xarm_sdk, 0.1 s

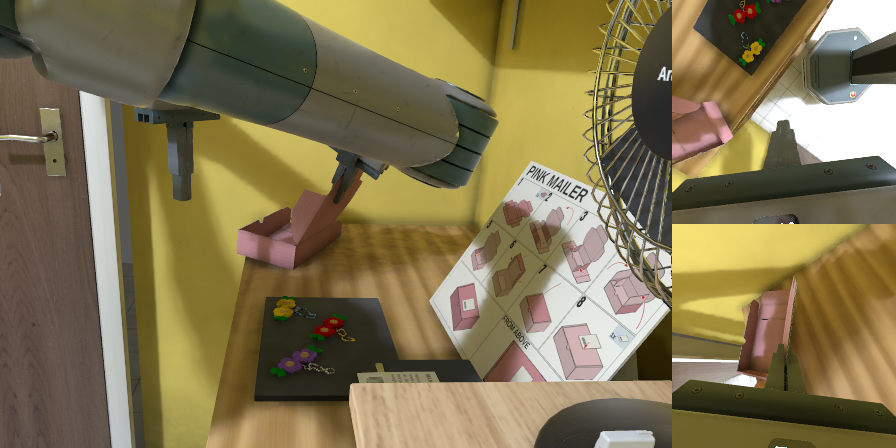R 778 55 150, 27 53 -80, 26 -84 -47, 2. L 465 129 190, 0 0 -100, -100 -4 0, 0. Base. Camera -41 -614 416, 74 60 -30, 64 -76 5
right.set_servo_cartesian([777.9, 55.2, 150.1, -149.4, -21.3, 5.1])
right.set_gripper_position(10)
left.set_servo_cartesian([465.3, 129.4, 190.2, 179.9, 0.1, -87.6])
left.set_gripper_position(0)
base.move(0.0, 0.0, 0.0)

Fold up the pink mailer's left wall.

right.set_servo_cartesian([778.7, 46.4, 152.8, -149.4, -21.3, 8.1])
right.set_gripper_position(0)
left.set_servo_cartesian([477.8, 138.6, 183.2, 181.0, 0.2, -89.6])
base.move(0.0, -0.1, 0.0)
